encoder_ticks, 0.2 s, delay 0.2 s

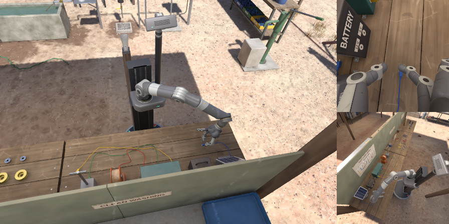R joints -31 60 30 65 165 -102 104, 570 379 114, 9 -46 -88, -99 7 -14, 28, tips 0 -27 176, 30 122 159, 0 24 178, -30 124 157. Torso joints 844. Camera 1230 -258 1554, -57 24 -79, 32 94 6
1700,2733,2391,2785,3921,886,3234,28,0,-27,176,30,122,159,0,24,178,-30,124,157,844

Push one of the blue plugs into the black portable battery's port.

1726,2931,2632,2577,3911,634,3430,27,0,-26,176,30,125,156,0,25,178,-30,124,158,845
